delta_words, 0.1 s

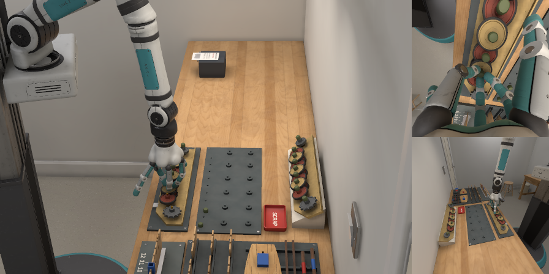R -156 1115 1562, 0 100 0, 73 0 -69, 12, tips 0 -13 147, 102 -33 138, 9 12 147, -8 11 147, -102 -33 138. Base. Camera 1173, -2 52 85, 100 4 0

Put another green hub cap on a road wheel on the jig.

R right 0 close 12t500503499i500500500m499498499r502498499l500500500
